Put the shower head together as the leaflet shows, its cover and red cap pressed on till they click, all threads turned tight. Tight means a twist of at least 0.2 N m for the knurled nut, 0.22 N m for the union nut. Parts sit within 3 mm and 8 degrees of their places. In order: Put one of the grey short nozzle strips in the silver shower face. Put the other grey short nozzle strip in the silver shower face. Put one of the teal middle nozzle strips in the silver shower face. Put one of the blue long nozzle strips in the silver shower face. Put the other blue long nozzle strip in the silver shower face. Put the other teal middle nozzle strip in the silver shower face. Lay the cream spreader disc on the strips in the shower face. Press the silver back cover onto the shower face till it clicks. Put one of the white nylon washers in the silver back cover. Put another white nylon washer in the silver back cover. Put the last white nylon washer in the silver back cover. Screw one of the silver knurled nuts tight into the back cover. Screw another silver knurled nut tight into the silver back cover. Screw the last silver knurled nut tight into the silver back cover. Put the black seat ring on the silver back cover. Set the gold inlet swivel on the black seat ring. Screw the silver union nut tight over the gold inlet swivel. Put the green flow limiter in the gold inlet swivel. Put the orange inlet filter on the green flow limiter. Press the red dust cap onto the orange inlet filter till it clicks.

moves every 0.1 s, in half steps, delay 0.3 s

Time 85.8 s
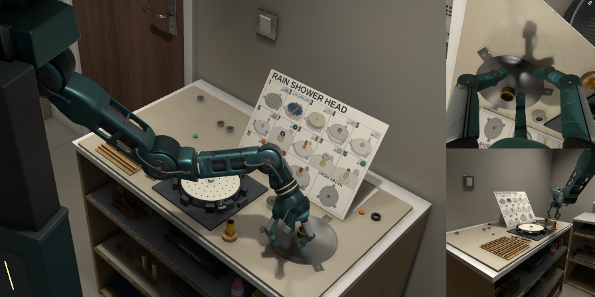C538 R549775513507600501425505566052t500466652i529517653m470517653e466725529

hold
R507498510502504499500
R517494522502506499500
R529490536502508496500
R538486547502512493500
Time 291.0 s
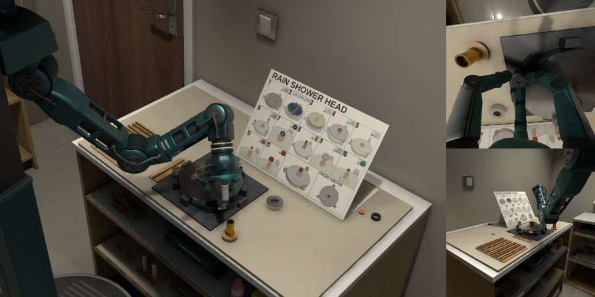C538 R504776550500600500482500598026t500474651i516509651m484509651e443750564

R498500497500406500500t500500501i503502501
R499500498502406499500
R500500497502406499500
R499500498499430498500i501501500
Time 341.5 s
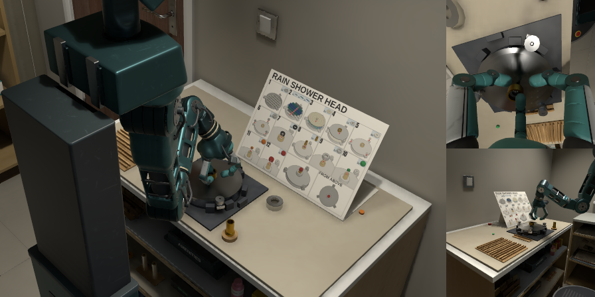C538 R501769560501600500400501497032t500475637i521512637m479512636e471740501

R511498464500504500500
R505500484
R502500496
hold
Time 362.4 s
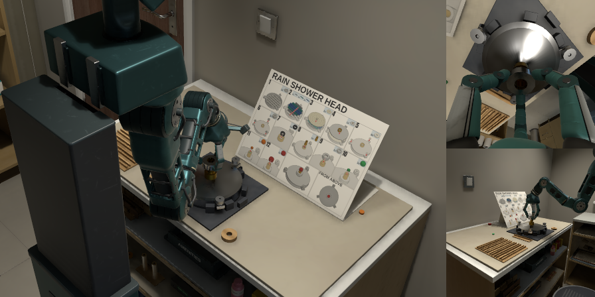C538 R496764575499600500445499417042t500471652i526515652m474515652e473739505

Rm520484490
R500502500m520484490
R500510497504500499500i480489491m520484490
R498518494510500500500i480489491m520484490
R498514494512500499500i480489491m520484490
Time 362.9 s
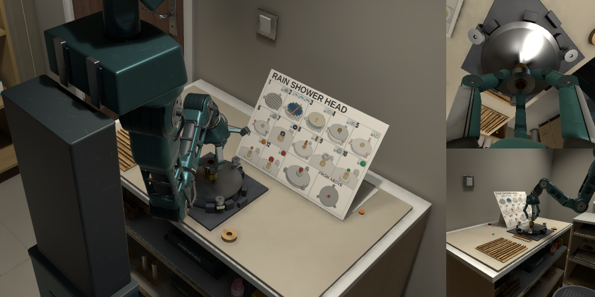C538 R496765575499600500445499417042t500471652i526515652m474515653e473739505

R499506496510500497500i480489491m520484490
R499504498i480489491m520484490
R500508500i480489491m520484490
R501508502i480489491m520484490
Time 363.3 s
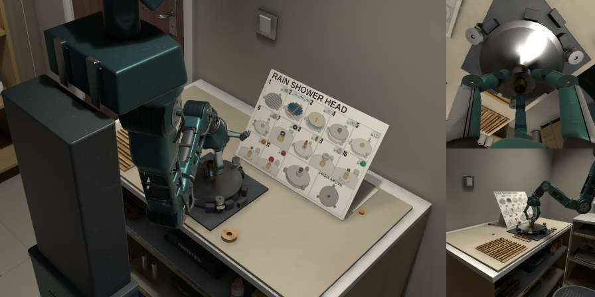C538 R496768575500600507445506417042t500471652i526515652m474515653e471740498

R501504502i480489491m520484490
R500500503497500500500i480489491m520484490
R500500503496500501500i480489491m520484490
R501502502492500503500i480490491m520484490
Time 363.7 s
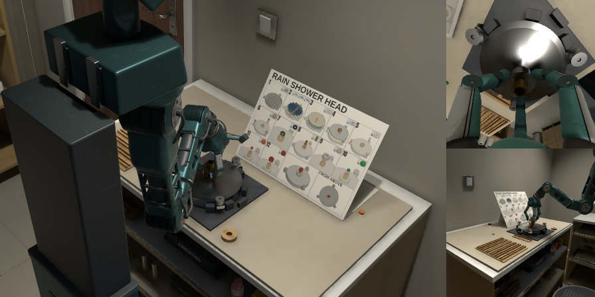C538 R496769575500600508445506417042t500471652i526515652m474515653e471741498

R501504502491500504500i480490491m520484490
R501504502494500502500i480490491m520484490
R500506500496500501500i480490491m520484490
Ri480490491m520484490
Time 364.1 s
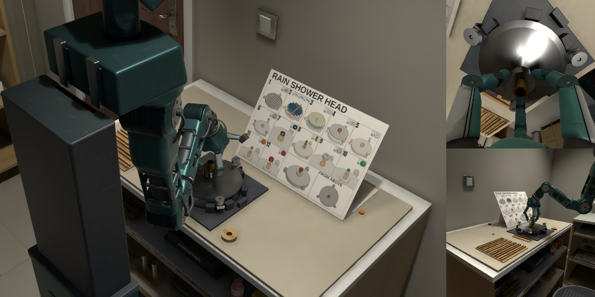C538 R496770575499600503445502417042t500471652i526515652m474515653e472740501

R500502500i481490491m520484490
Ri481490491m520484490
Ri481490491m520484489
R500502500500502500500m520484490
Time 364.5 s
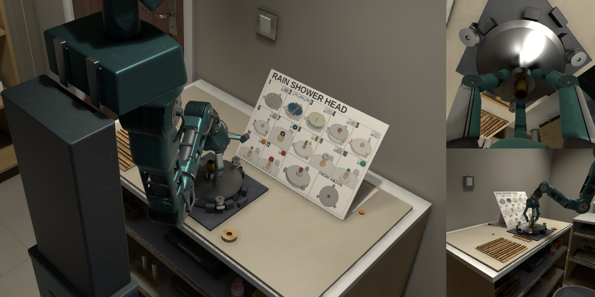C538 R496771575498600500445499417042t500471652i526515652m474515653e472740502

R500502500500512500500m520484490
R500502500500524500500i481490491m520484490
R500502500500542500500i481490491m520484490
R500502500500556500500m520484490
R500502500500562500500m520484490
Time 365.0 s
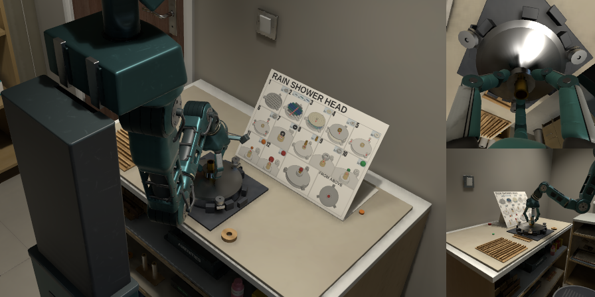C538 R496771575498600501437499422042t500471652i526515651m474515652e472739502

R499502498498562501500i481490492m520484490
R499502498498562501500i481490492m520484490
R499502498500562500500i481490492m520484490
R499502498499562498500i481490492m520483490
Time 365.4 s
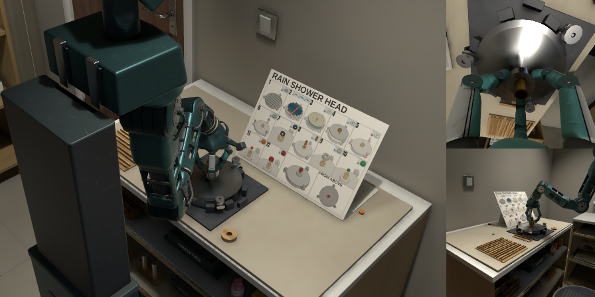C538 R496771575498600502410499457042t500471652i526515651m474515652e471738507

R499502498497556500500i481490492m520484490
R500502500498534501500i481490492m520484490
R500502500500512500500t499517493i481490492m520484490
R499502498500502500500i481490492m520483490
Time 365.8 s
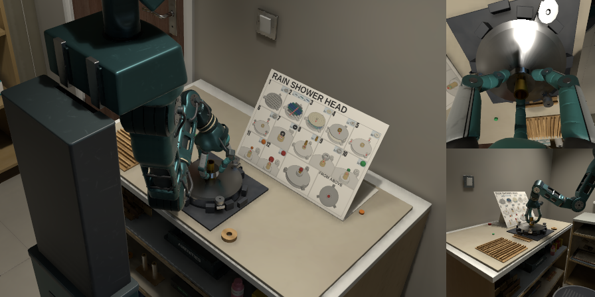C538 R496771575500600502400500501042t500471652i526515651m474515652e471736513

Ri481490492m520483490
Rt499513495i486493494m515488493
R500500500t500505499i495497499m505496499
R497498502t500499500i501500500m499500500
R473498520497500500500t500499500
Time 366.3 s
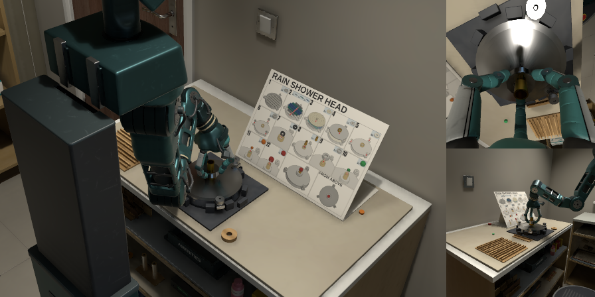C538 R496771575500600502400500507043t500471652i526515651m474515652e471736514

R454498535t500499500i501501500m498501500
R468498514497498500500t500503499i502501500m497502500
R486500475t500505498i505503500m494503500
R486500451t500502497i510506500m491505500
R483500443i508504501
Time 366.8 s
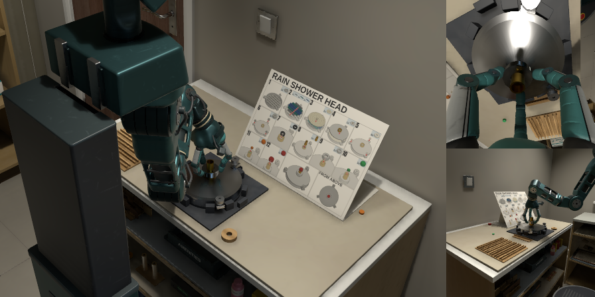C538 R492770579500600501400500507054t500457655i527516652m473516653e469734518

R504500452t500507497
R532500469
R543500500t500501500
R541500524500500500500t500498501
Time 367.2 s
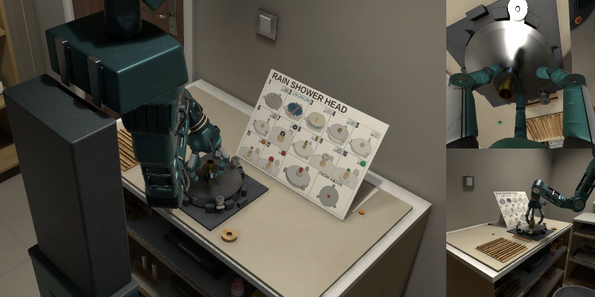C538 R490770570500600500400500507067t500456652i536521652m465520653e469738509

R550502523
R554500515m506496499
R538500527m509495499
R512500543m510494498
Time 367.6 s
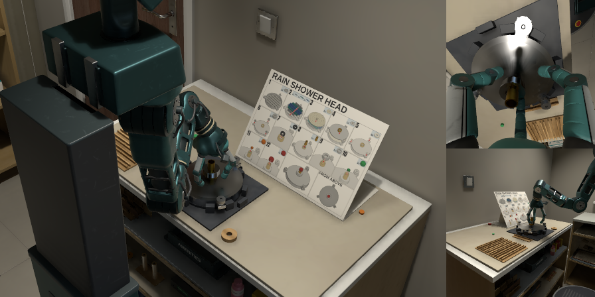C538 R498770571500600500400500506072t500458652i536521653m458524653e472737511

R482500539m504498499
R456500525m499500500
R453498530i497498499
R462498536i494497499
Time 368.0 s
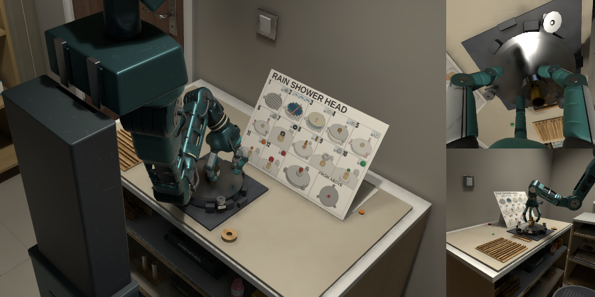C538 R504771577500600499400500507068t500458652i538522653m465520652e474734518

R460500517i493496498
R456500488i493496499
R475500464i498499500
R498500451i501500500
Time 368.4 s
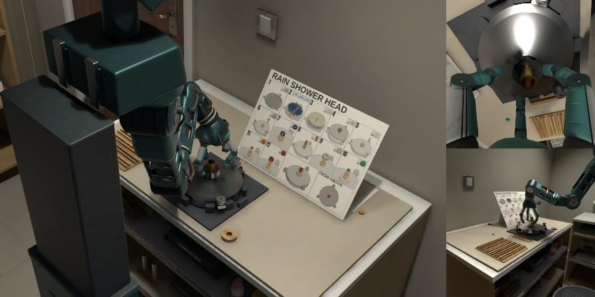C538 R493771583500600500400500507068t500458652i537522652m464521652e470733521

R497502442t500504500i502501501
R488500444t500508499
R504500455t500510499
R532500469t500510499
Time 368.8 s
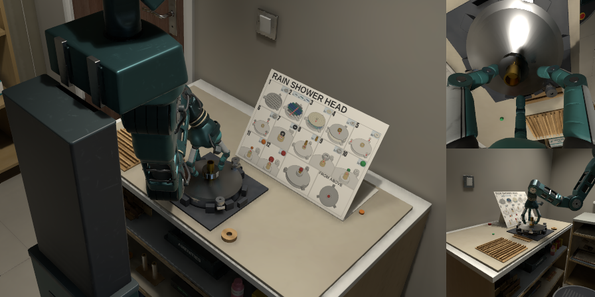C538 R491771576501600500400501506071t500451653i536521652m464521652e469736513

R543500498t500503500
R541502522t500499500
R548502524t500497500
R551500514m506497500
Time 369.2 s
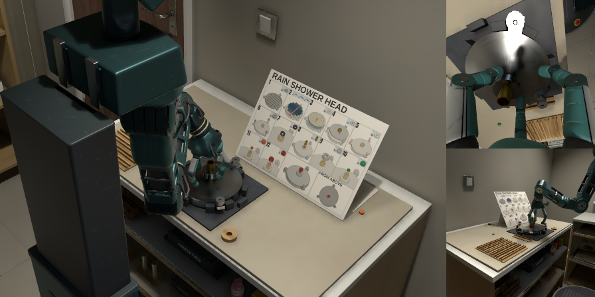C538 R494771567500600500400500506068t500460652i537521653m462522652e470738508

R538500527m508496500
R512500543m508496499
R479500538m502499500
R458500524
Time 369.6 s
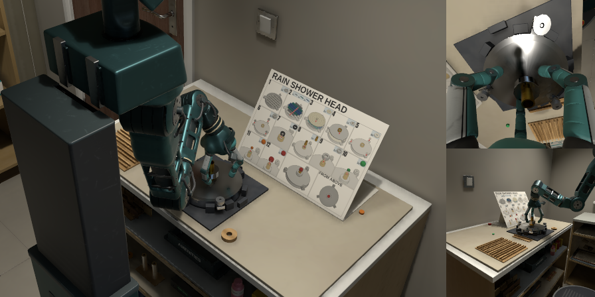C538 R503771572500600500400500506070t500458652i537521653m460523653e474736514

R456498531m498501500
R460498537i494497499
R459500518i492495498
R457500490i491495498
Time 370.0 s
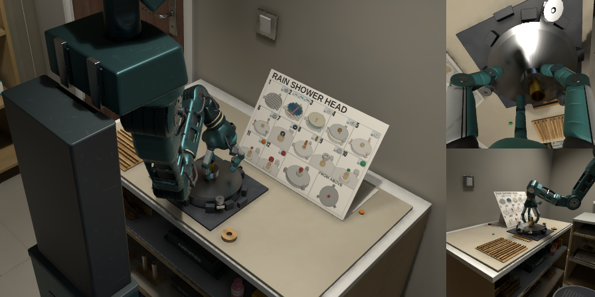C538 R499771579500600499400500506071t500457652i542524653m465520653e472733519

R475502464i497498499
R497500452i501500500
R496500445t500504500i502501501
R489500446t500507500
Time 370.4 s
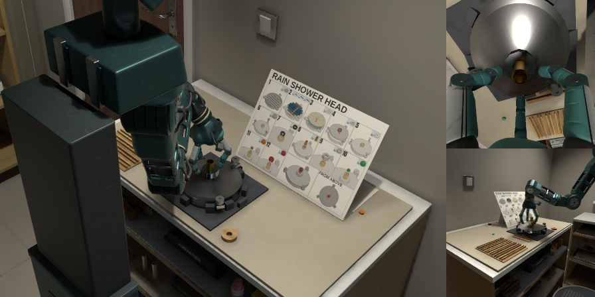C538 R490771581501600500400501506068t500455652i535520652m463521652e469734518

R505502454t500509499
R530502467t500509499
R543500498t500502500
R542500523t500498500
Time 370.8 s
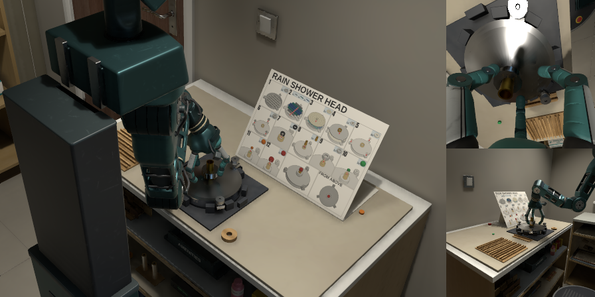C538 R491771569500600500400500506069t500457653i537521652m463521652e469738509

R548500524
R551500514t500498500m506497500
R538500527m508495499
R512500543m509495499
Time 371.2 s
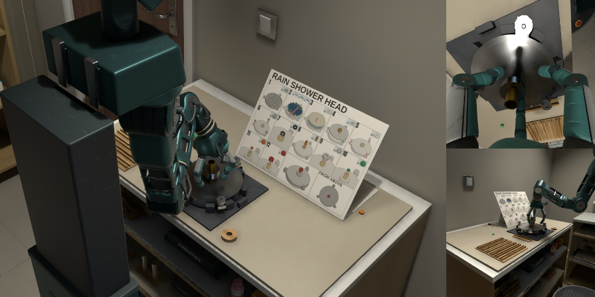C538 R498771571500600500400500506072t500459652i537521653m458524653e472737511

R482500539m504498499
R458500524m499500500
R454498529
R460498537i495497499
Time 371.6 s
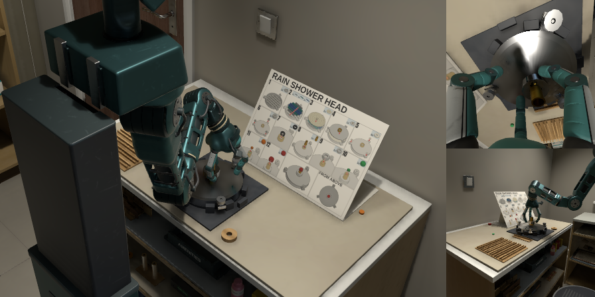C538 R504771577500600499400500507069t500458652i539522653m465520652e474734517

R459500518i493496499
R458502487i493496499
R477502462i497499500
R498498451i501500500
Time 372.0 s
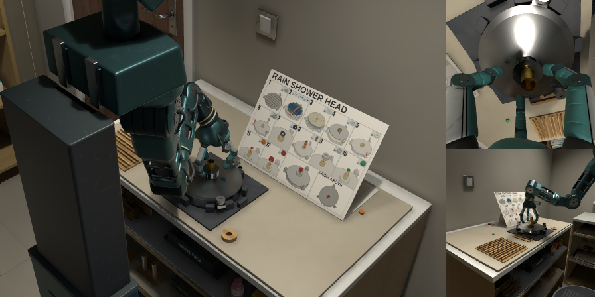C538 R495771583500600500400500506070t500458652i539523653m464521652e470733521

R496500445
R488500447t500507499
R505500454t500509499
R530500467t500509499
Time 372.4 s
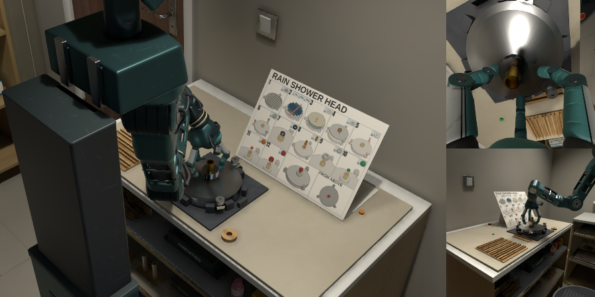C538 R491771574500600500400500506072t500451653i536521652m464521652e469736513

R543502498t500503500
R542502523t500499500
R548502524t500497500
R551502514m505497500
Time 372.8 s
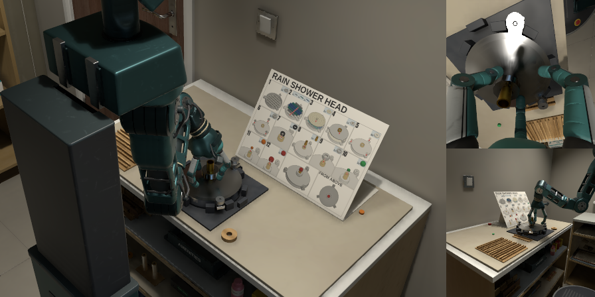C538 R494771567500600500400500506068t500460652i537521652m461522652e470738508

R536500525m508496499
R512500543m509495499
R482498539m504498500
R458500524m500500501
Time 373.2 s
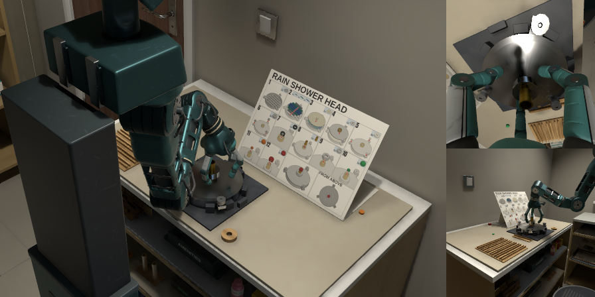C538 R503772572500600500400500506071t500457652i537521652m459523653e474736514

R456500531m498501500
R462498536i495497500m498501500
R458498517i492496500
R456500488i492495499
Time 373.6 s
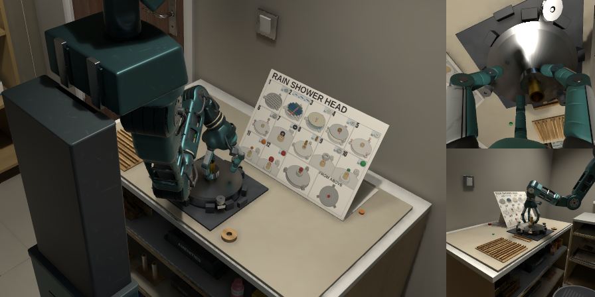C538 R499772579500600499400500506071t500457652i542524653m465520653e472733519

R478502464i497498499
R500500453i501500500
R496500445t500504500
R483500448
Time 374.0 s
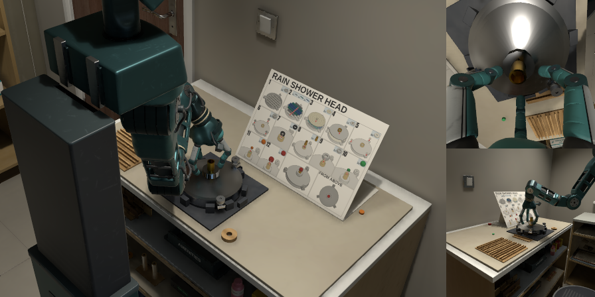C538 R490771581501600500400501506069t500455652i535520652m463521652e469734518

R483500468t500509499
Rt500510499
Rt500509499
Rt500510499
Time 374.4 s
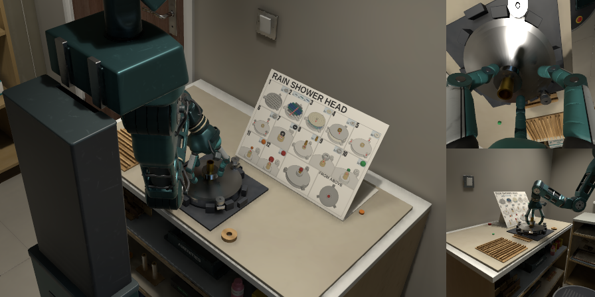C538 R490771570500600500400500506072t500452653i536521653m463521652e469737510

R501500502
R517500490t500510499
R536500481
R543500498t500503499
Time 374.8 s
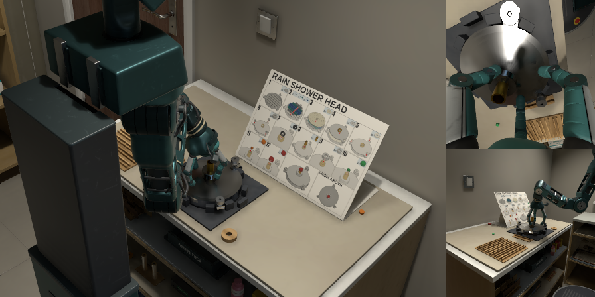C538 R489771570500600500400500507069t500455653i536521653m463521652e469737510

R540500520t500496500
R547502522t500494501
R552502516m506497500
R539500528t500497500m508495499
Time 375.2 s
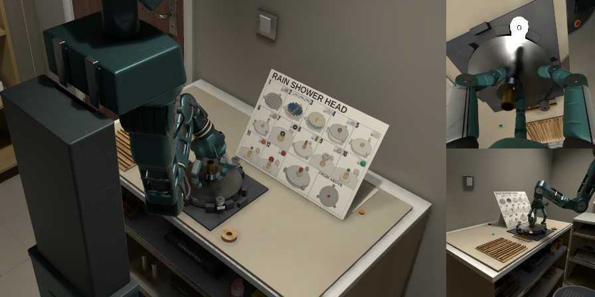C538 R496771569500600500400500506067t500464652i536521653m459523653e471737510

R512500543m509495499
R482498539m503498500
R459500526m499500500
R454500529
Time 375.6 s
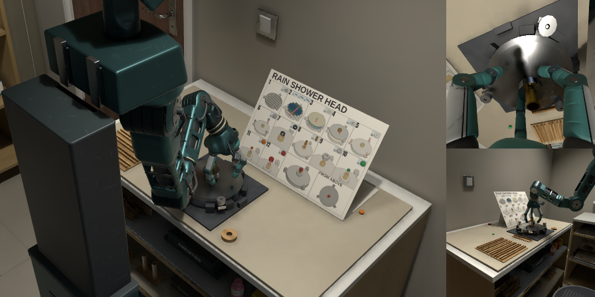C538 R504772575500600500400500506068t500458653i536521653m463521652e474735516

R460500537i494497499
R459500518i492496499
R456500488i492495499
R477500462i498499500
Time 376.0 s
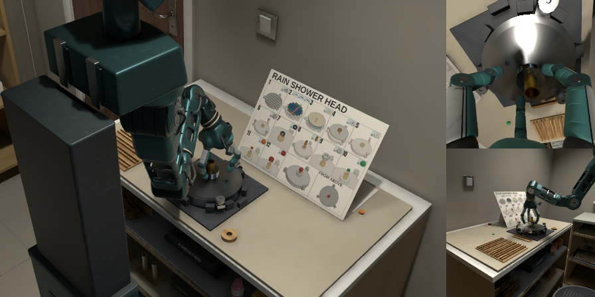C538 R496772582500600499400500506072t500457652i542524653m464521652e471733521

R500498453i501500500
R496500445t500504500
R488500447
R505500454t500509499
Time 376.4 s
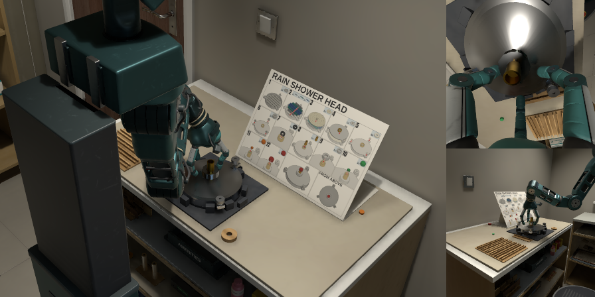C538 R491772579501600501400501506070t500453653i535520652m464521652e469735515

R530502467t500509499
R542502496t500503499
R541500522t500499500
R550500523
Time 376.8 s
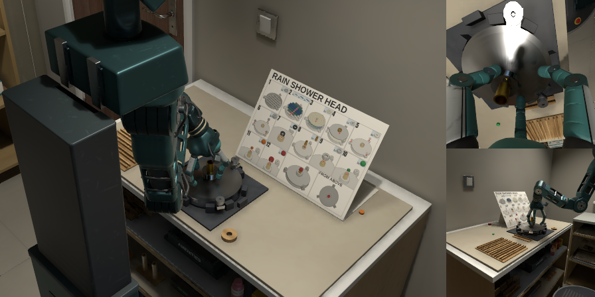C538 R492772568500600500400500506067t500458652i536521652m464521652e470738507

R552500516t500498500
R536500528m508496499
R512500543t500499500m508495499
R482498539m503498500
